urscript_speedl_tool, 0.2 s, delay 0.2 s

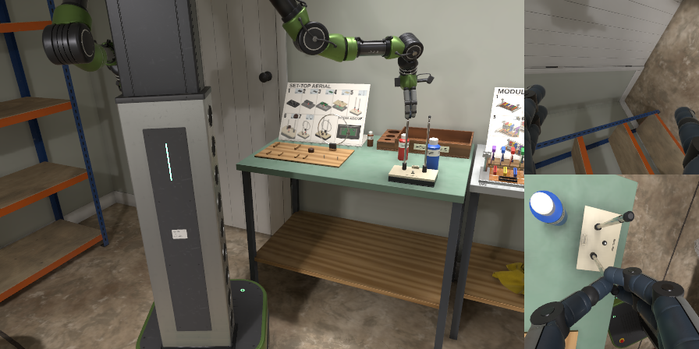R 509 382 1451, 4 96 -27, -20 -26 -94, 0, tips 0 -7 145, 12 1 144, -12 10 147. L -497 286 1617, 3 50 87, -2 87 -50, 126, tips 0 75 145, 12 -74 147, -12 -74 147. Base. Camera 1367, -2 37 93, 100 6 0

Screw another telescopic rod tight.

speedl(in_tool([0.000, 0.000, 0.000, 0.00, -0.02, 0.07]), a=5) # right
rq_move(254) # right
set_thumb([0.000, 0.000, 0.000]) # right
set_index([0.000, 0.000, 0.000]) # right
set_middle([0.000, 0.000, 0.000]) # right
speedl(in_tool([0.000, 0.000, 0.000, 0.00, 0.00, 0.00]), a=5) # left
rq_move(0) # left
set_thumb([0.000, 0.000, 0.000]) # left
set_index([0.000, 0.000, 0.000]) # left
set_middle([0.000, 0.000, 0.000]) # left
set_base([0.000, 0.000, 0.00])
